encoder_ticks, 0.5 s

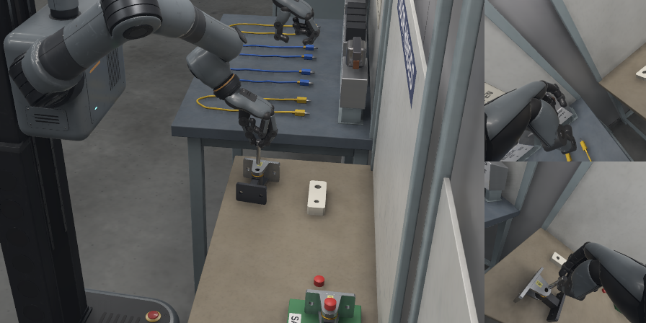R joints 127 45 -113 114 -105 57 -80, 485 3 136, 5 -3 -100, 100 0 5, 6, tips 17 36 123, 25 59 124, 6 58 125, -14 43 57. L joints 21 95 -5 130 76 -72 48, 527 311 252, 1 0 -100, -100 0 -1, 21, tips 17 -20 108, 26 -72 109, 6 -44 75, -13 -41 66. Torso joints 632. Base. Camera 728 -1373 946, -17 83 -53, 98 20 0
3490,2556,757,3345,857,2694,1139,6,17,36,123,25,59,124,6,58,125,-14,43,57,2282,3127,1996,3522,2918,1231,2594,21,17,-20,108,26,-72,109,6,-44,75,-13,-41,66,632,0,0,2048

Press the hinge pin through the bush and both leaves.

3483,2545,753,3345,844,2696,1152,0,18,44,121,25,54,123,6,53,123,-13,43,57,2281,3127,1997,3522,2918,1232,2594,21,17,-21,108,26,-72,109,6,-44,74,-13,-40,67,632,0,0,2048
